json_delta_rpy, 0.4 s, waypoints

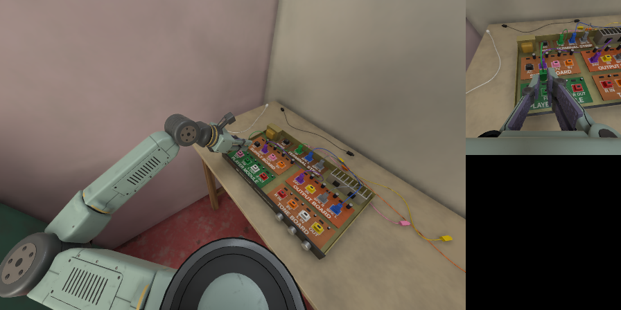R 667 -37 125, 42 -68 -60, -86 -50 -3, 12. Base. Camera 234 0 547, 67 0 -75, 0 -100 0

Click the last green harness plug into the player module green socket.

{"arm": {"position": {"x": -3.9, "y": -3.7, "z": -46.6}, "rotation": {"roll": -2.5, "pitch": -1.0, "yaw": 0.5}, "grip": 0.00}}
